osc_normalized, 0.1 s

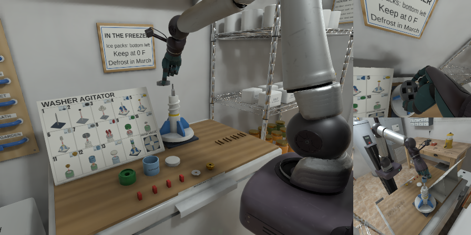R 635 -37 308, 16 20 -97, 76 -65 0, 36, tips 15 11 124, 15 79 125, 6 45 62, -10 43 56, -22 42 50. Base. Camera -32 487 432, 71 -63 -33, -67 -74 -4

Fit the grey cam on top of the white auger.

[0.025, -0.078, -0.007, 0.000, 0.000, 0.000, 0.57, 0.000, 0.000, 0.000, 0.000, 0.000, 0.000, 0.000, 0.000, 0.000, 0.000, 0.000, 0.000, 0.000, 0.000, 0.000, 0.000, 0.000, 0.000]
